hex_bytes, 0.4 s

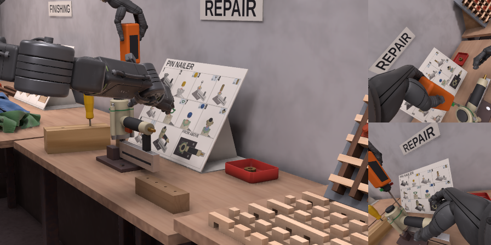R -92 226 1455, -49 47 74, 83 0 55, 71, tips 13 -3 105, 17 81 106, 4 81 105, -11 82 102, -23 82 89. L -142 72 1615, 0 100 1, -98 1 -20, 32, tips 23 -15 104, 12 -62 105, 1 -58 104, -11 -53 101, -24 -55 92. Base. Camera 422, 0 19 98, 100 0 0

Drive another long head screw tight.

8008008008008008001DA8008008008008008008008008008008008008008008007F97EF7DA808800511C4080080080080080080080480C7FA800800800800800800800800800
